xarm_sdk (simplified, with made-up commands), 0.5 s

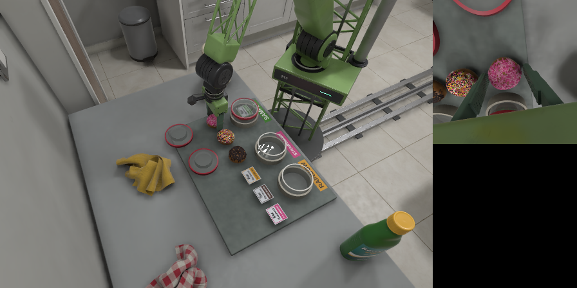R 648 -155 32, 0 0 -100, -49 -87 0, 70. Camera 1205 221 834, -48 -32 -82, -55 84 0
arm.set_servo_cartesian([647.7, -155.5, 32.5, 179.9, 0.0, -29.5])
arm.set_gripper_position(572)

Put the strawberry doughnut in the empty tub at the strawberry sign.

arm.set_servo_cartesian([648.2, -156.0, 32.2, 179.9, 0.0, -29.5])
arm.set_gripper_position(434)
